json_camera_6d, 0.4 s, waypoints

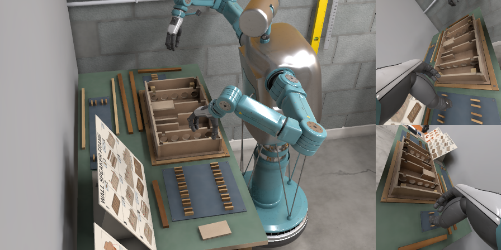R -63 -372 2169, -1 80 60, -49 52 -70, 22, tips 15 28 125, 21 65 126, 4 65 125. L 60 24 1653, -1 79 61, 77 39 -50, 66, tips 15 -7 125, 21 -87 126, 4 -87 125. Base. Camera 1197, 1 -79 -61
{"right": {"position": [-0.063, -0.372, 2.169], "rotation": [0.871, 0.303, -0.386, -0.491, 0.523, -0.697], "gripper": 0.022, "thumb": [0.015, 0.028, 0.125], "index": [0.021, 0.065, 0.126], "middle": [0.004, 0.065, 0.125]}, "left": {"position": [0.060, 0.024, 1.653], "rotation": [0.637, -0.465, 0.615, 0.771, 0.393, -0.502], "gripper": 0.066, "thumb": [0.015, -0.007, 0.125], "index": [0.021, -0.087, 0.126], "middle": [0.004, -0.087, 0.125]}, "base": [0.000, 0.000, 0.000]}

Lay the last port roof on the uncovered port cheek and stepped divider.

{"right": {"position": [-0.063, -0.371, 2.169], "rotation": [0.872, 0.303, -0.385, -0.490, 0.524, -0.696], "gripper": 0.022, "thumb": [0.015, 0.028, 0.125], "index": [0.021, 0.065, 0.126], "middle": [0.004, 0.065, 0.125]}, "left": {"position": [0.060, 0.024, 1.653], "rotation": [0.637, -0.465, 0.615, 0.771, 0.393, -0.502], "gripper": 0.066, "thumb": [0.015, -0.007, 0.125], "index": [0.021, -0.087, 0.126], "middle": [0.004, -0.088, 0.125]}, "base": [0.007, 0.006, 0.021]}
